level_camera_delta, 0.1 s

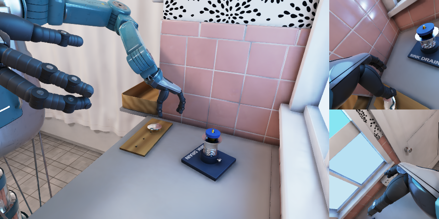R -108 73 281, 84 33 44, 32 34 -88, 96, tips 15 -12 123, 21 106 124, 4 106 125. L 31 357 732, 1 100 0, -87 1 -49, 65, tips 15 -7 124, 24 -86 126, 6 -87 126. Base. Camera 469, 1 43 90, 100 -3 0

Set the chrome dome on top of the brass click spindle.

R500500500500500500500 L467523535500515500500t500500500i500501500m500500500 B500500500
